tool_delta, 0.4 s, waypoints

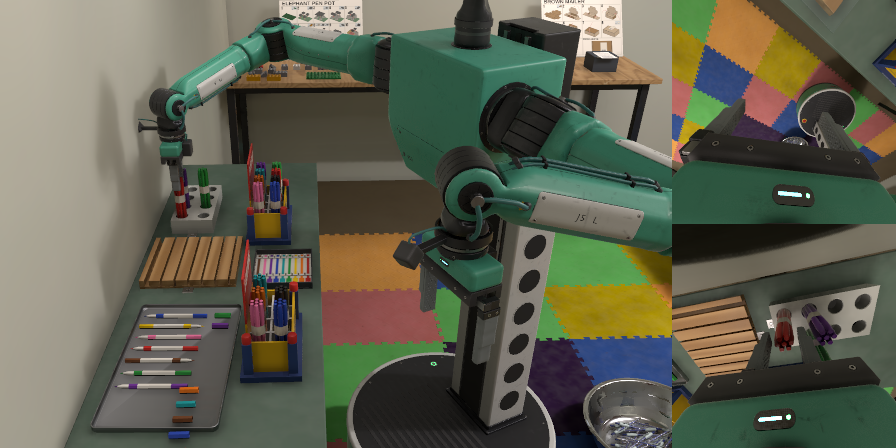R -408 712 1532, 0 100 0, -4 0 100, 38. L 155 529 690, 0 100 0, -44 0 90, 110. Base. Camera 850, 0 48 88, 100 0 0

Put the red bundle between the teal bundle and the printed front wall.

R500500500500500499462 L500500500500500500500 B500500500
